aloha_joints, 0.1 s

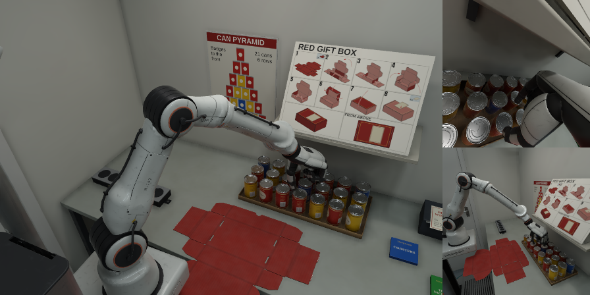R joints 29 28 100 -33 21 32, 652 -338 146, -1 0 -100, 74 -67 -1, 41, tips 21 23 177, 22 109 178, 9 62 106, -14 57 94, -30 55 84. Torso joints 525. Base. Camera -332 -517 1011, 72 38 -58, 42 -90 -6
[0.503, 0.483, 1.749, -0.568, 0.364, 0.553, 0.30, 0.021, 0.023, 0.177, 0.022, 0.109, 0.178, 0.009, 0.062, 0.106, -0.014, 0.057, 0.094, -0.030, 0.055, 0.084, 0.525, 0.000, 0.000, 0.000]

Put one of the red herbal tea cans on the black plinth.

[0.502, 0.482, 1.752, -0.570, 0.364, 0.556, 0.30, 0.021, 0.023, 0.177, 0.022, 0.109, 0.178, 0.009, 0.062, 0.106, -0.014, 0.058, 0.093, -0.030, 0.055, 0.084, 0.525, 0.000, 0.000, 0.000]
